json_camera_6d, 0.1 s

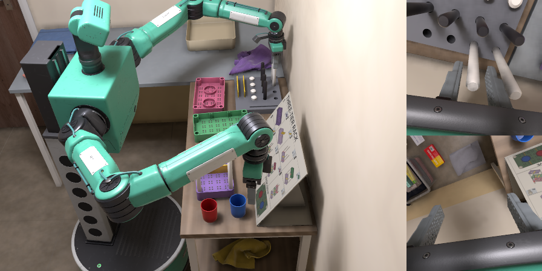R 141 143 1211, 6 74 67, 21 -67 72, 88. L 326 -329 1988, 7 74 67, -5 -67 74, 32. Base. Camera 1269, -7 -74 -67
{"right": {"position": [0.141, 0.143, 1.211], "rotation": [-0.976, -0.093, 0.195, 0.207, -0.667, 0.716], "gripper": 0.088}, "left": {"position": [0.326, -0.329, 1.988], "rotation": [-0.996, 0.087, 0.008, -0.052, -0.667, 0.743], "gripper": 0.032}, "base": [0.000, 0.000, 0.000]}

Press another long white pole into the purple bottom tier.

{"right": {"position": [0.141, 0.142, 1.211], "rotation": [-0.976, -0.093, 0.195, 0.207, -0.667, 0.715], "gripper": 0.088}, "left": {"position": [0.326, -0.329, 1.987], "rotation": [-0.996, 0.088, 0.009, -0.052, -0.667, 0.743], "gripper": 0.032}, "base": [0.000, 0.000, 0.000]}
